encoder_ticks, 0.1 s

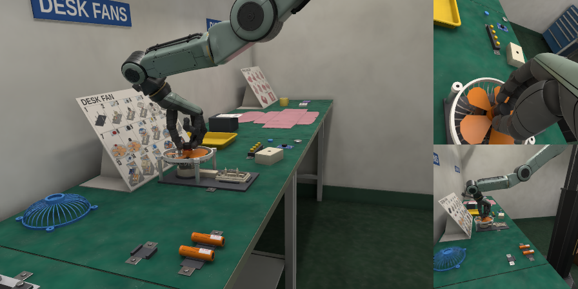R joints 2 44 37 -28 -105 129, 650 -121 909, 0 0 -100, -67 -74 0, 20, tips 20 36 149, 31 76 150, 8 75 150, -13 51 67. Torso joints 782. Base. Camera 180 750 1156, 38 -89 -25, -92 -38 -6
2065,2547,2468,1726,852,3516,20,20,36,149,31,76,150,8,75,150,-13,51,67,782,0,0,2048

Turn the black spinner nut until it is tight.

2065,2539,2483,1722,850,3504,21,20,36,149,31,76,150,8,76,150,-13,51,67,782,0,0,2048
